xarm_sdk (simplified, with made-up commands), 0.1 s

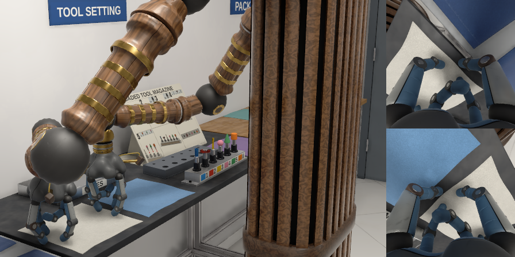R 477 89 21, -1 0 -100, 0 100 0, 0, tips 0 -39 179, 33 0 181, 0 -26 113, -29 0 181. L 481 294 18, 1 -1 -100, 0 100 -1, 0, tips 0 39 178, 33 0 178, 0 26 113, -35 0 178. Base. Camera -569 1227 648, 52 -82 -24, -84 -54 0
right.set_servo_cartesian([477.5, 88.7, 20.8, -179.9, -0.3, 179.8])
right.set_gripper_position(0)
right.move_thumb(0.0, -39.5, 179.1)
right.move_index(32.6, -0.2, 181.2)
right.move_middle(-0.2, -25.7, 113.3)
right.move_ring(-29.0, -0.3, 180.6)
left.set_servo_cartesian([480.7, 294.4, 18.0, -179.7, 0.3, 179.9])
left.set_gripper_position(0)
left.move_thumb(0.0, 39.2, 178.4)
left.move_index(32.8, 0.4, 177.8)
left.move_middle(0.0, 26.0, 113.1)
left.move_ring(-35.1, -0.3, 178.4)
base.move(0.0, 0.0, 0.0)

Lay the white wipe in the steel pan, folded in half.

right.set_servo_cartesian([478.8, 88.2, 15.9, -179.8, 0.0, 179.7])
right.move_thumb(0.0, -39.2, 179.4)
right.move_index(23.6, -0.2, 179.2)
right.move_middle(-0.2, -25.8, 113.2)
right.move_ring(-22.6, -0.3, 179.0)
left.set_servo_cartesian([480.6, 294.6, 15.5, -179.6, 0.1, 179.8])
left.move_thumb(0.0, 38.2, 177.5)
left.move_index(34.5, 0.4, 178.0)
left.move_middle(0.0, 25.9, 112.8)
left.move_ring(-35.0, 0.0, 178.8)
